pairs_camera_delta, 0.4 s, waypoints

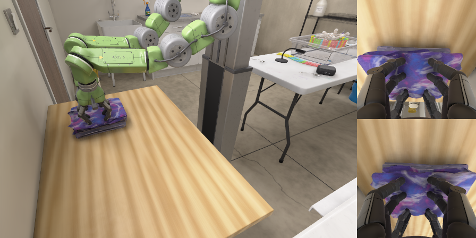R -387 -65 880, 8 91 40, 89 -24 38, 46, tips 19 -31 147, 18 31 147, -18 31 147, -18 -31 147. L -336 -8 799, -10 70 70, -89 25 -38, 46, tips 19 31 147, 18 -31 147, -18 -31 146, -18 31 147. Base. Camera 518, 1 -82 -57

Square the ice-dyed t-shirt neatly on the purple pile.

R: position x=+1 y=-13 z=-10 rotation rx=+0.3 ry=+0.1 rz=-0.3 grip=-1 thumb thumb_x=+0 thumb_y=+0 thumb_z=-1 index index_x=+0 index_y=+0 index_z=+0 middle middle_x=+0 middle_y=+0 middle_z=+0 ring ring_x=+0 ring_y=+0 ring_z=+0 | L: position x=+0 y=-13 z=-9 rotation rx=+0.0 ry=+0.2 rz=-0.4 grip=+2 thumb thumb_x=-1 thumb_y=+1 thumb_z=+0 index index_x=+0 index_y=+0 index_z=+0 middle middle_x=+0 middle_y=+0 middle_z=+1 ring ring_x=+0 ring_y=+0 ring_z=+0 | base forward=+0 left=+0 turn_left=+0.0
